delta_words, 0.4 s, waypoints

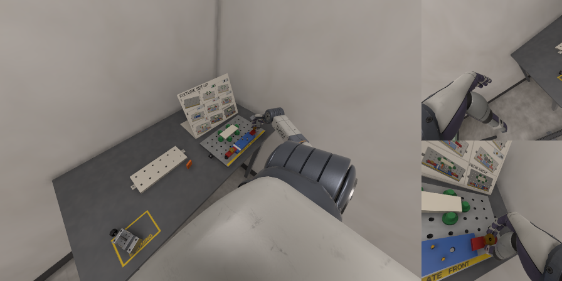R 293 653 652, 0 100 0, -10 0 100, 21, tips 13 28 124, 24 65 125, 7 64 125, -10 43 56, -22 42 51. L -561 236 -238, 0 100 0, 71 0 -71, 96, tips 15 12 123, 21 -106 124, 4 -106 125, -13 -107 122, -28 -104 102. Base. Head -45 50. Camera 721, 0 77 64, 100 0 0

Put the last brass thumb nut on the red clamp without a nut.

R left 1 down 1 cw 52 close 15t505514496i499492498m499493498r500500500l501499501 L right 0 B500500500 E501500
